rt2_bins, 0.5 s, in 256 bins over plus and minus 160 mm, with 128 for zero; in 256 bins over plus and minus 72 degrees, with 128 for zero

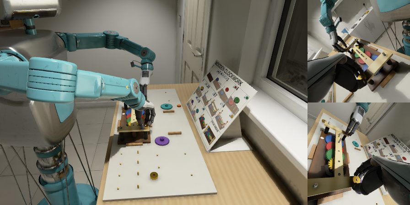R 486 -133 94, -1 -1 -100, 67 75 -1, 19, tips 12 30 124, 24 63 125, 7 65 125. L 490 137 93, 0 -1 -100, 11 99 -1, 18, tips 18 -30 124, 24 -63 125, 6 -63 125. Base. Camera 480 -863 564, 5 89 -45, 100 -6 -1

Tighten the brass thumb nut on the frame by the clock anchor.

0 128 129 128 128 127 101 248 131 135 124 128 125 126 128 124 126 129 128 128 129 128 101 248 126 129 128 128 127 129 128 127 129 128 128 128
